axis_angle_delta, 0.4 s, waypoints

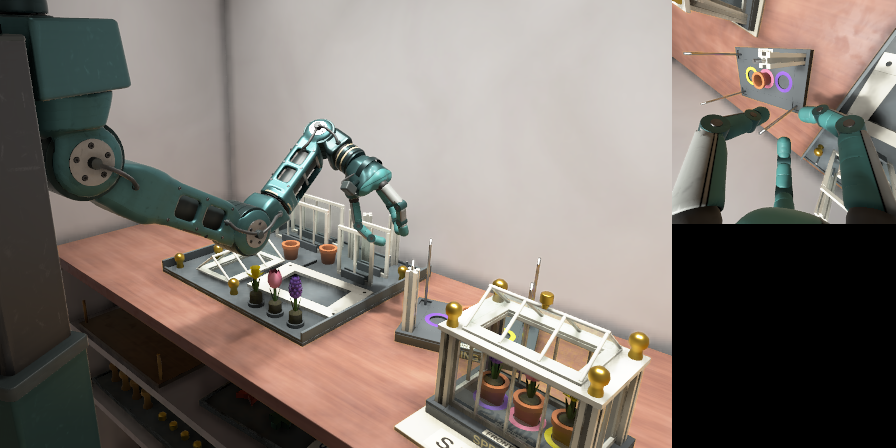R 499 -370 189, -9 -53 -84, 57 67 -48, 41, tips 0 -29 153, 25 14 153, -25 14 153. Base. Camera -523 -533 573, 91 25 -34, 27 -96 2

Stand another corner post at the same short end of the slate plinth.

position: 9.2 5.1 -0.5; rotation: 0.23 0.00 0.97 24.7; gripper: 4.1; index: 0.0 0.1 0.0; middle: 0.0 0.0 0.0
base: 0.0 0.0 0.0
